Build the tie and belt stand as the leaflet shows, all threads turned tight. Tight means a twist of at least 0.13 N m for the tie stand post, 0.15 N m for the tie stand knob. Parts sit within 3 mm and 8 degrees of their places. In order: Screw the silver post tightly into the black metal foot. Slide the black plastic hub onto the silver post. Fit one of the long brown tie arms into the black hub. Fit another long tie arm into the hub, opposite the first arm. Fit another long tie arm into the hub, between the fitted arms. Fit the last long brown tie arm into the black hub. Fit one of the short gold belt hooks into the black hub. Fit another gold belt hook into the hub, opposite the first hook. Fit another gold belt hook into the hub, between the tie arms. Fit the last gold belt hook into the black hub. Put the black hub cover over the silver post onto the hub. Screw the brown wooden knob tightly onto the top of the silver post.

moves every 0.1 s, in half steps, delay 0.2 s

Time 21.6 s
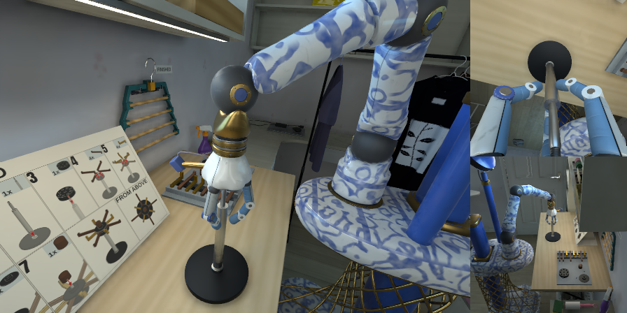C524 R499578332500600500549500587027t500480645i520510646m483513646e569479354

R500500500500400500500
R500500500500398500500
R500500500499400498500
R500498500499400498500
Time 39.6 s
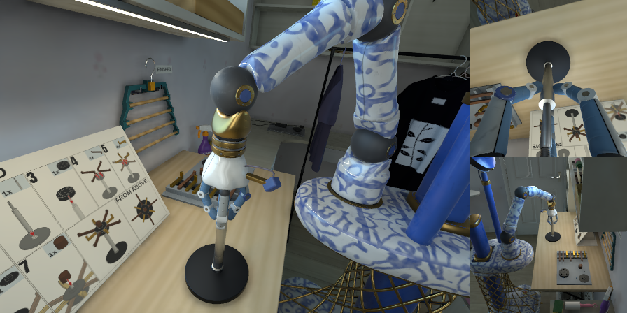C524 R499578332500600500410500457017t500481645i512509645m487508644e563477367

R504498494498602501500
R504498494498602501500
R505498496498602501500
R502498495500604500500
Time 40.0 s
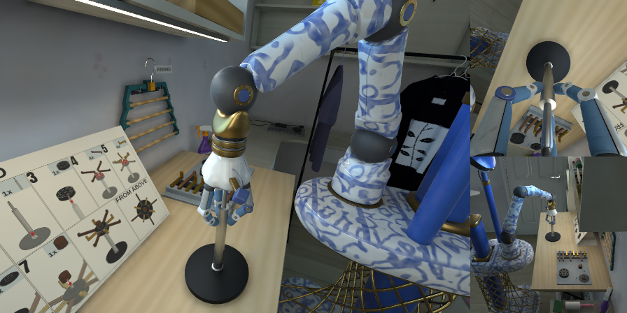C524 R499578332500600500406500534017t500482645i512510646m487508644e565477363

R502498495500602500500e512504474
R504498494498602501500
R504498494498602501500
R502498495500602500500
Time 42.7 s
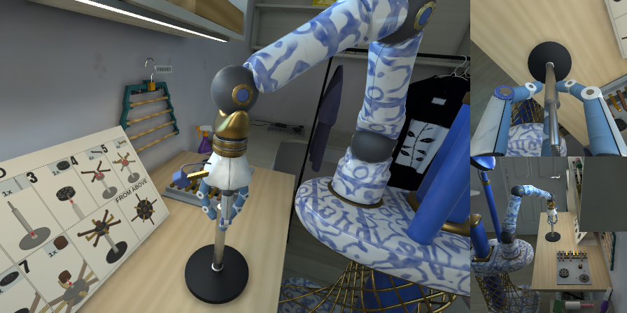C524 R499578332500600500480500598023t500480645i518511646m485510645e567478358

R500500500500398500500i497498499m503500498
R498500501502398499500i497499499m505500498e493500511
R498500501501398497500i498500500
R499500498501396497500i499500500m506500498
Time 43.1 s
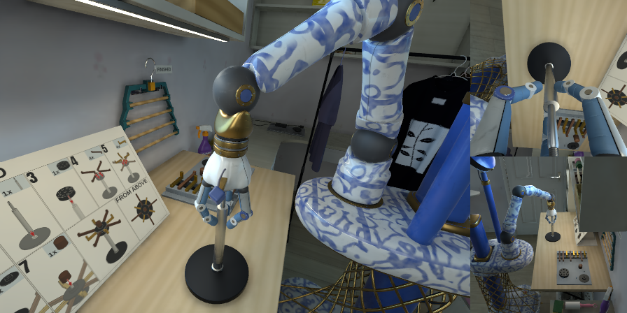C524 R500578332499600500416500554023t500480645i516509646m482510645e565477363

R499498498500398500500m507500498
R501500497500398500500i501501501
R502500499501396497500i502502501m507498498
R502500499501398497500
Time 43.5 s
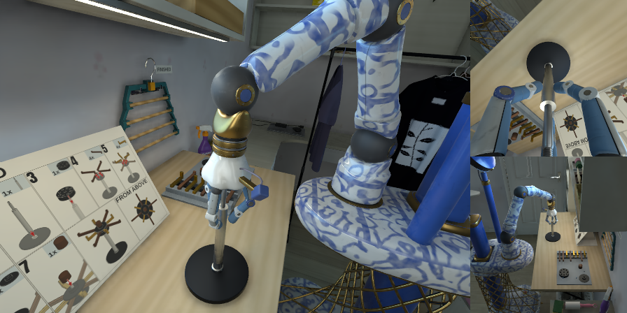C524 R499578332500600500402500478022t500480645i515509645m484511645e564477366

R502500499500398500500m506497497
R502500499500400500500
R500500500502398499500
R500500500502398499500t500500499m503497498
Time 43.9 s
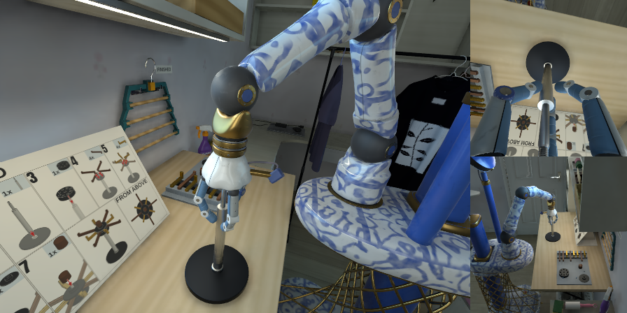C524 R499578332500600500447500415022t500480646i516511646m487512644e561477370

R501500502501398497500t500501499
R501500502501398497500
R500500500500400500500t500498501i499498500m494500503
R500500500500398500500i497496500m493502504e493502511
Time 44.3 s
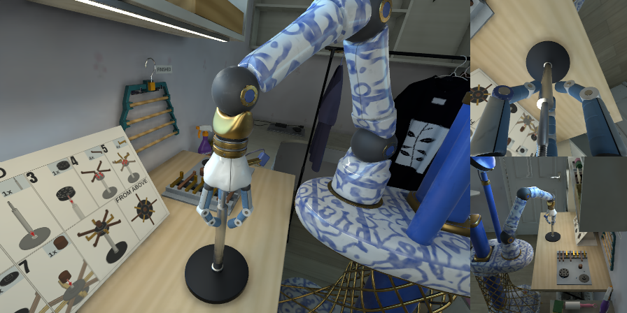C524 R500578332500600500524500403022t500478646i516511646m488510643e559477374

R500500500502398499500m493502503
R500500500502398499500t500504499i496497498m502498500
R501500502499404498500t500512496i487493493m513492494
R499500503499440498500t500518492i480487486m521487488
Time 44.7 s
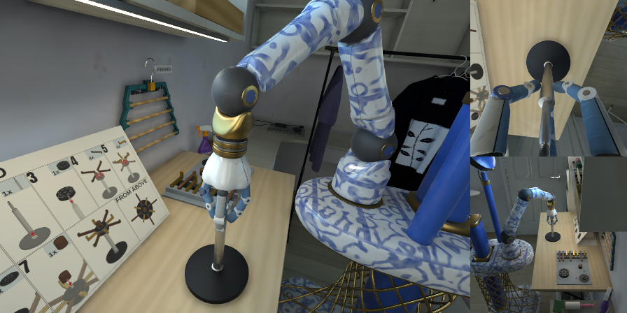C524 R499578332500600500585500448025t500477646i515509647m482511646e557478377

R497500499500480500500t500517492i480485485m519489488
R499502498i482483486m516491490
R499504498500508500500
R497504499500546500500
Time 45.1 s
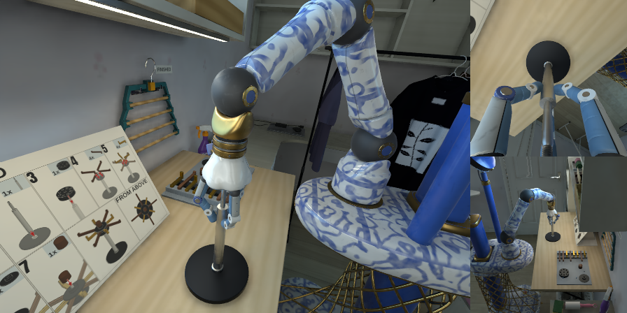C524 R500578332500600500600500492015t500481645i511511645m489507643e555478379

R499502498498586501500
R500502500499602503500
R500502500500606500500
R500502500500606500500
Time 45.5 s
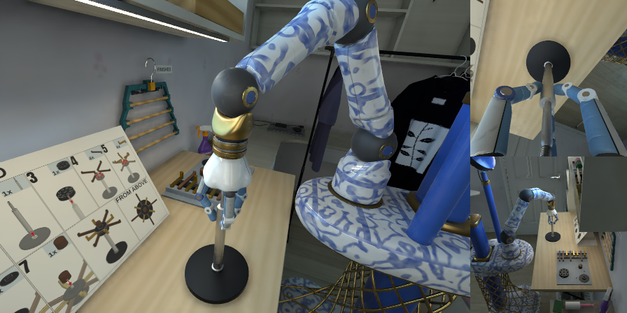C524 R500578332500600500592500460015t500481645i511510645m490507643e556478378

R503502501498606501500t500516492i483483487
R503502501498606501500
R504502500500604500500
R504502500500606500500
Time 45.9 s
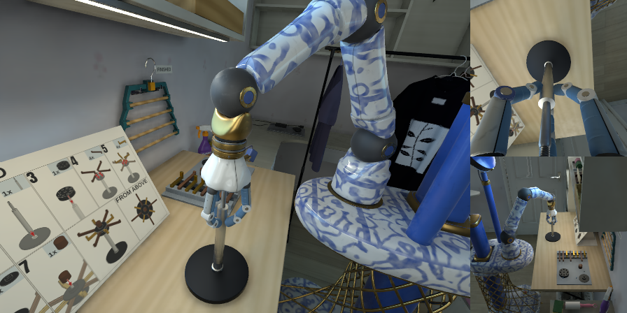C524 R499578332500600500535500406015t500481645i511510645m489506643e558477374

R506502500498608501500i485483487m516493490e515498477
R508500499498606501500
R507500497498606501500
R507502497500606500500
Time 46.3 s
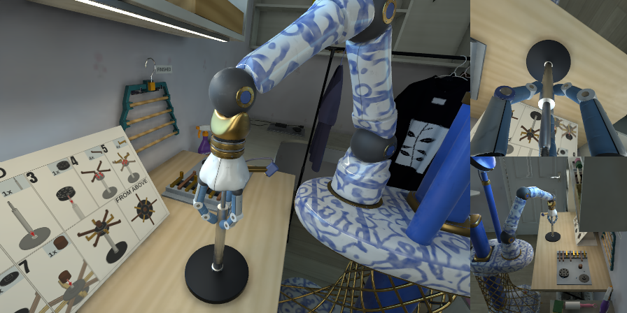C524 R498578332500600500458500409015t500481645i510510645m489506643e561477370

R507502497499606498500
R507502495498604501500i485481487m516492490
R507502495498606501500
R506502493498606501500
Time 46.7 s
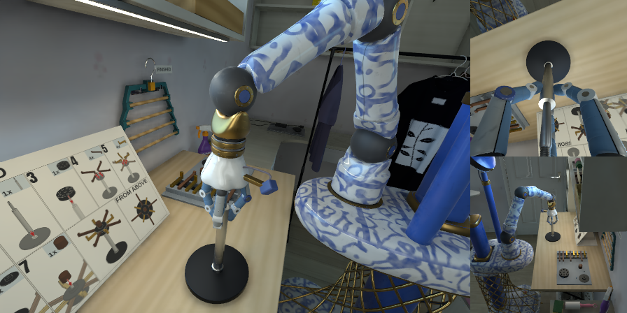C524 R499578332500600500405500467015t500481645i511510645m489507643e563477366

R504502494500606500500
R506502493500606500500
R504502492498604501500e514504474
R504502492498604501500i486480487
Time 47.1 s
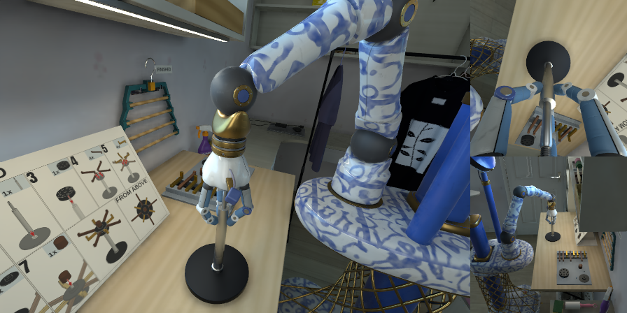C524 R499578333500600500411500545015t500481645i511510645m489507643e565477363

R504502492498606501500
R502502493500606500500
R501502491500598500500
R501500491500560500500
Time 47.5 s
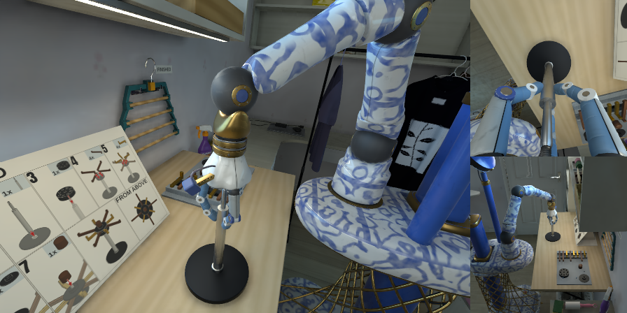C524 R499578333500600500469500595015t500482645i512510645m490508643e567478358

R501500491500522500500
Rm513490490
hold
R500500494498506501500
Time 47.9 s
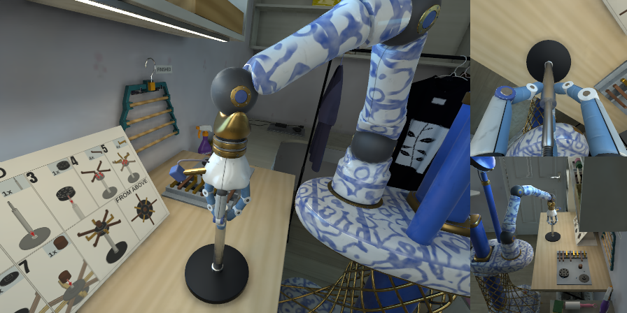C524 R500578333500600501516499599015t500482645i513510646m491508643e568479355

R500500494498532501500
R499500492498560501500
R499500492498572501500i483480486m512490491
R500500494500568500500
